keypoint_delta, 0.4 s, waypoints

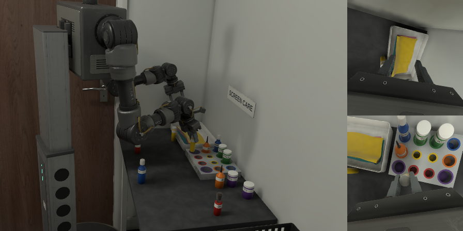R 150 670 1511, 33 91 25, 61 0 -79, 24. L 73 598 1850, 33 94 9, 91 -35 23, 55. Base. Camera 797, 3 34 94, 100 -7 0

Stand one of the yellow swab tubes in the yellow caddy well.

R582501464523500482502500480 B500500500
